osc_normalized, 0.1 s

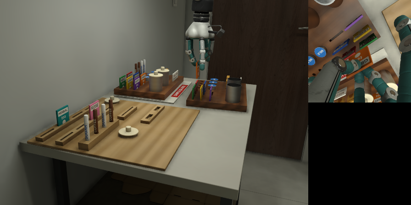R 525 -205 960, 2 1 -100, 100 8 2, 3, tips 0 -9 145, 89 -29 145, 6 8 148, -6 8 147, -89 -29 145. Base. Camera 292 881 1174, 33 -88 -33, -93 -36 1

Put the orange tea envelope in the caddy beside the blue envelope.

[-0.101, -0.086, -0.054, -0.001, 0.007, 0.007, 1.00, 0.000, 0.000, 0.000, 0.000, 0.000, 0.000, 0.000, 0.000, 0.000, 0.000, 0.000, 0.000, 0.000, 0.000, 0.000, 0.000, 0.000, 0.000]
